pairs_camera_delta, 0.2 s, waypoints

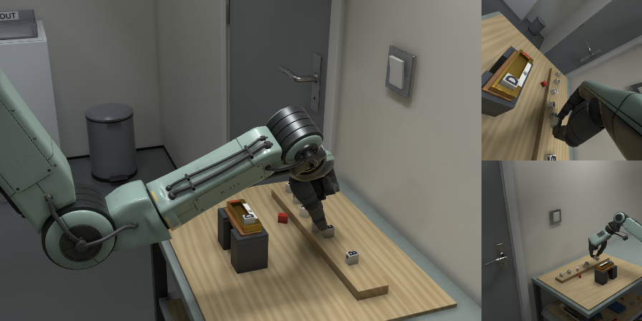R 147 103 1145, 34 84 42, 5 -46 88, 5, tips 20 39 148, 21 73 150, 8 53 77, -13 51 68. Base. Camera 676, 1 -91 -42

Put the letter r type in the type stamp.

position x=-28 y=-20 z=-10 rotation rx=+2.8 ry=+13.0 rz=+5.4 grip=-5 thumb thumb_x=+1 thumb_y=+9 thumb_z=-2 index index_x=+1 index_y=-9 index_z=-2 middle middle_x=+0 middle_y=+0 middle_z=+0 ring ring_x=+0 ring_y=+0 ring_z=+0 | base forward=+0 left=+0 turn_left=+0.0
